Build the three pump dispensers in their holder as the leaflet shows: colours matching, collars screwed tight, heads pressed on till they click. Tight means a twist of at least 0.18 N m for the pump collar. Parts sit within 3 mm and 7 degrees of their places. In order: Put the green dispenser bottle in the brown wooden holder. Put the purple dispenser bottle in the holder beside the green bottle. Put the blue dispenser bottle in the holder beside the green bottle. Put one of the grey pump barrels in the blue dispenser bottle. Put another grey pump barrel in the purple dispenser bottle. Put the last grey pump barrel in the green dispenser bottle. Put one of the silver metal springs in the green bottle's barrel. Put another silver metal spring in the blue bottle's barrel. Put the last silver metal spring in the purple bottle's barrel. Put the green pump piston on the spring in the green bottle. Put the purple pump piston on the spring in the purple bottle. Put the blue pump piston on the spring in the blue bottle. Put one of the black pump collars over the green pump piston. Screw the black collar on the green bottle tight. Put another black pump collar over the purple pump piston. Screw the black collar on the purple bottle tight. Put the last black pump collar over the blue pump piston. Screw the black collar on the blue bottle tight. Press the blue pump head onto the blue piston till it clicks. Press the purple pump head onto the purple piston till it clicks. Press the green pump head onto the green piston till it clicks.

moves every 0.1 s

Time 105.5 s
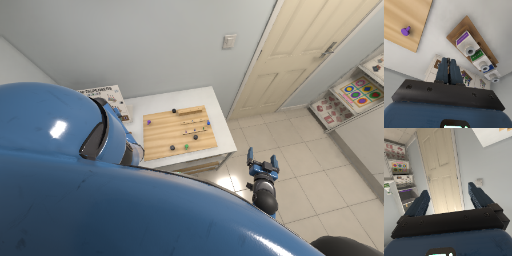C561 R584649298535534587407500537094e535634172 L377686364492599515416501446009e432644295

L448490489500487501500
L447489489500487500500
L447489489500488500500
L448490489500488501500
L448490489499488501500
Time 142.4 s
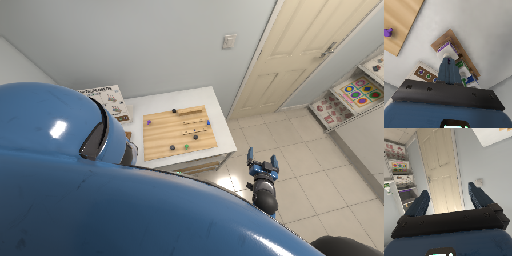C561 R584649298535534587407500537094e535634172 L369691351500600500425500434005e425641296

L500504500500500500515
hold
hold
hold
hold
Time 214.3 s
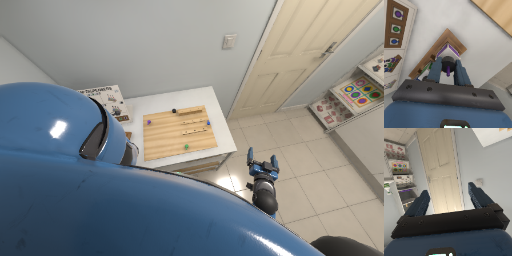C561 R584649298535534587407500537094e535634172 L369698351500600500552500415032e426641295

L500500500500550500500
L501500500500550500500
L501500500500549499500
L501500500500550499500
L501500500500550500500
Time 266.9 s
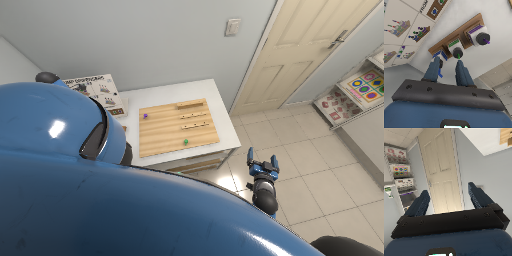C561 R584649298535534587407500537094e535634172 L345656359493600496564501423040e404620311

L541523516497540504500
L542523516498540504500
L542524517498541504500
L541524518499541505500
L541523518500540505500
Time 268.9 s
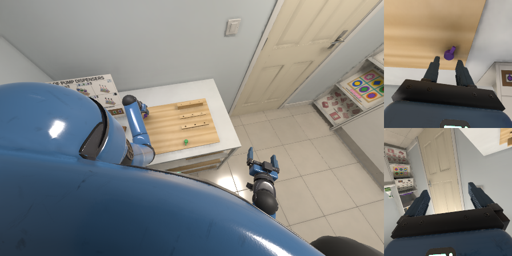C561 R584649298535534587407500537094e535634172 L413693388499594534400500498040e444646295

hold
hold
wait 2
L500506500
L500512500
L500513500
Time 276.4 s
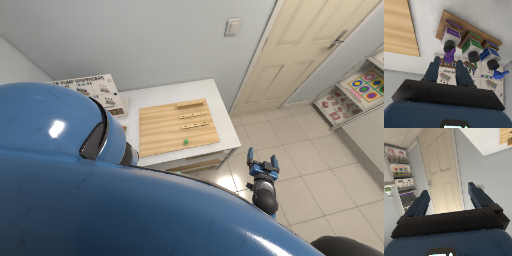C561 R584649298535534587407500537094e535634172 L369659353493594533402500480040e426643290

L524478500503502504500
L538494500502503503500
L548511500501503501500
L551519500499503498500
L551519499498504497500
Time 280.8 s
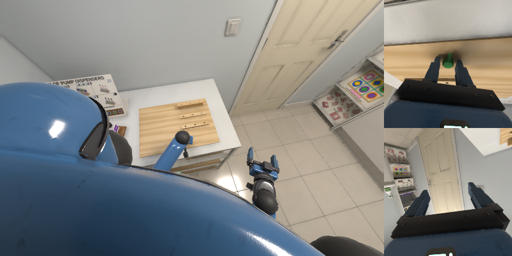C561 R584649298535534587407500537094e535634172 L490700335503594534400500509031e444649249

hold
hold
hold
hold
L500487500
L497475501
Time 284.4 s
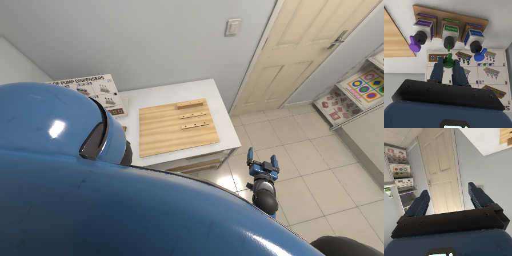C561 R584649298535534587407500537094e535634172 L347656353501594535400500505025e409633295

L501512500
L501507500
L500504500
hold
hold
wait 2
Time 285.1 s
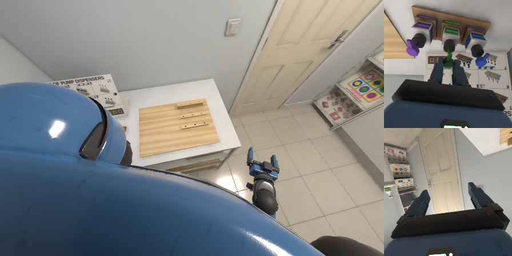C561 R584649298535534587407500537094e535634172 L347659353501594535400500504025e410634294

hold
hold
L501505499499501500500
L501510499499502500500
L501510500499502500500
L500507501
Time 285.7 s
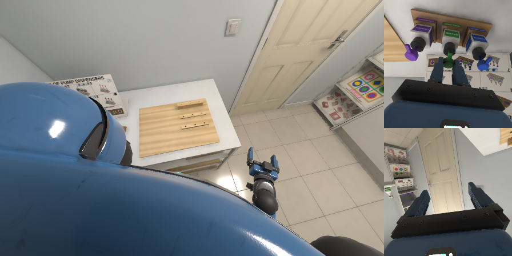C561 R584649298535534587407500537094e535634172 L348663353502594533400500506025e410634294

L500507501
L500509501
L501511500
L501513500
L500512501
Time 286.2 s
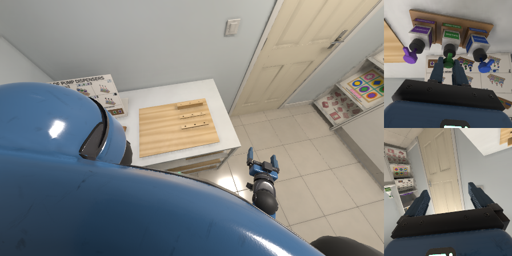C561 R584649298535534587407500537094e535634173 L347665354502594534400499507025e410635294

hold
hold
hold
L500504500
L500500499
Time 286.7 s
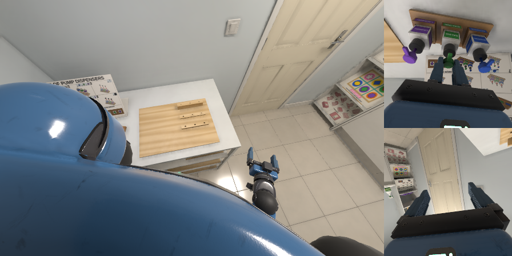C561 R584649298535534587407500537094e535634173 L347664354502594534400500507025e411635294

L500497499
L500495500
L500495500
hold
hold
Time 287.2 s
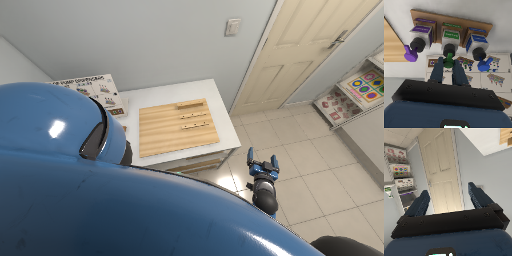C561 R584649298535534587407500537094e535634172 L348663353502594533400500506025e410634294

L500499500
hold
hold
L500502500
L500504500500500500516
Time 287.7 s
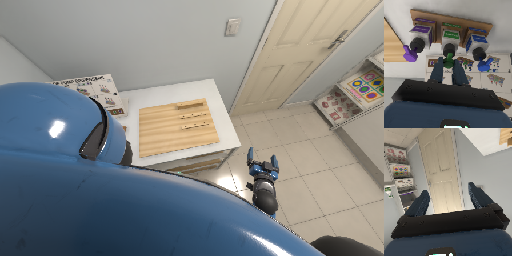C561 R584649298535534587407500537094e535634172 L348664353502594533400500506025e411634294

hold
hold
hold
hold
hold
L501498499
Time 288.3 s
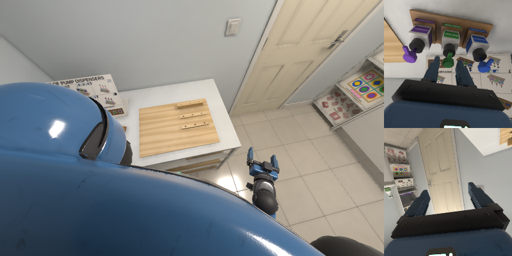C561 R584649298535534587407500537094e535634172 L348664353502594533400500506041e411635294

L501490499
L501480500501500500535
L505472498505500500500
L510468496509500499540
L514468494512500499540
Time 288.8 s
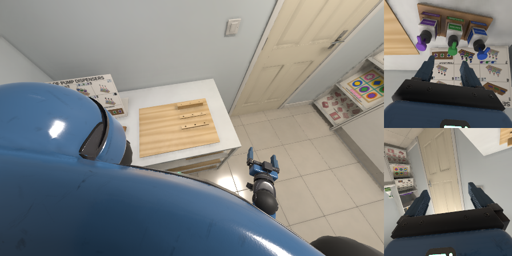C561 R584649298535534587407500537094e535634172 L351651352502591542400500506070e410635293

L516469493514500499531
L513477494512500499500
L509484497508500499500
L506491499504500499500
L503495500502501499500
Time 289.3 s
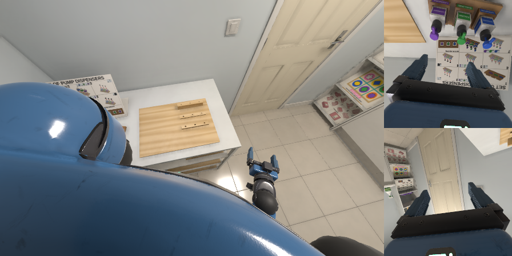C561 R584649298535534587407500537094e535634172 L356641350503583556400500506094e413638288

hold
L500500500501500500500
hold
hold
hold
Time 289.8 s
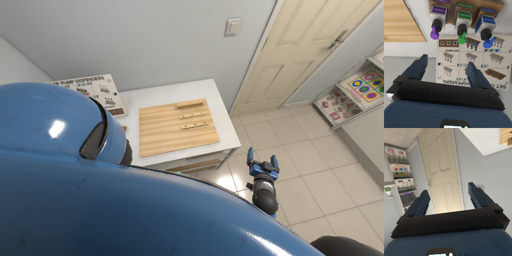C561 R584649298535534587407500537094e535634172 L356641350503582557400500506094e413638288

hold
hold
hold
hold
hold
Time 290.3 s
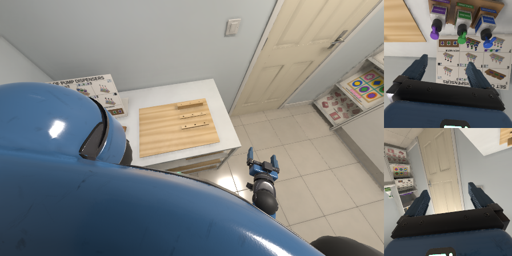C561 R584649298535534587407500537094e535634172 L356641350504582557400500506094e413638287

done
